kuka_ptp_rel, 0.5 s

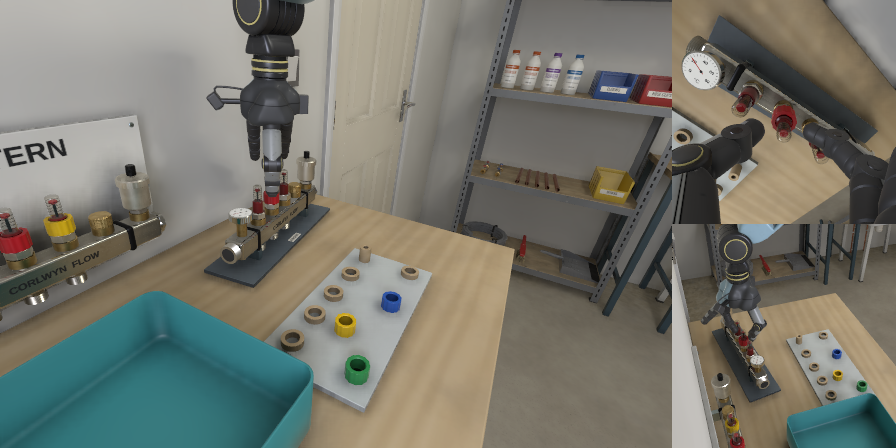R joints 9 49 6 80 -7 51 42, 848 -69 142, 1 -1 -100, 74 -67 1, 40, tips 0 -33 176, 30 119 162, 0 31 178, -30 123 159. Torso joints 623. Camera 383 385 378, 50 -74 -45, -80 -59 7

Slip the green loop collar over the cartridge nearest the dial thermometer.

PTP_REL {A1 -2.45, A2 -5.81, A3 -2.44, A4 6.61, A5 2.68, A6 -0.79, A7 9.25}
GRIP(40.4)
SET_index({index_x 0.0, index_y 2.3, index_z -2.3})
SET_ring({ring_x 0.0, ring_y 0.9, ring_z -1.0})
